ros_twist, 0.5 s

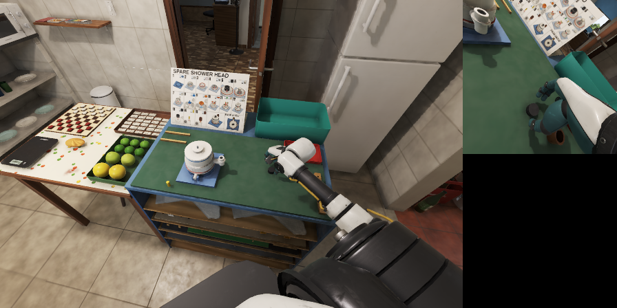R 436 -454 51, 0 0 -100, 99 -17 0, 50, tips 15 14 125, 23 79 125, 6 79 125, -10 40 66, -21 39 59. Base. Camera 61 -44 701, 59 -33 -73, -48 -87 0

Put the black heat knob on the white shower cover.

twist: {linear: {x: 0.001, y: -0.002, z: -0.039}, angular: {x: 0.00, y: 0.00, z: 0.00}}
gripper: {position: 0.034}
thumb: {thumb_x: 0.000, thumb_y: 0.009, thumb_z: -0.001}
index: {index_x: 0.000, index_y: -0.009, index_z: 0.000}
middle: {middle_x: 0.000, middle_y: -0.005, middle_z: 0.000}
ring: {ring_x: 0.000, ring_y: 0.000, ring_z: -0.002}
little: {little_x: 0.000, little_y: 0.000, little_z: 0.000}
cmd_vel: {linear: {x: 0.000, y: 0.000}, angular: {z: 0.000}}
